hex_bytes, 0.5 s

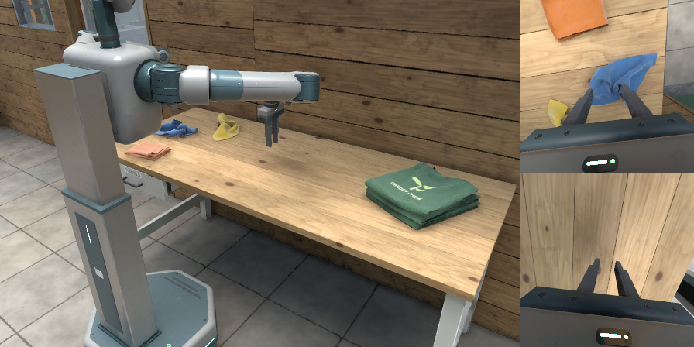R 30 721 1639, 0 100 0, -59 0 -81, 36. L -493 687 2060, 0 100 -1, -80 1 60, 68. Base. Camera 1648, -1 47 88, 100 3 0

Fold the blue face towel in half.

800800800800800800B7A547A7580080080787177B800800800
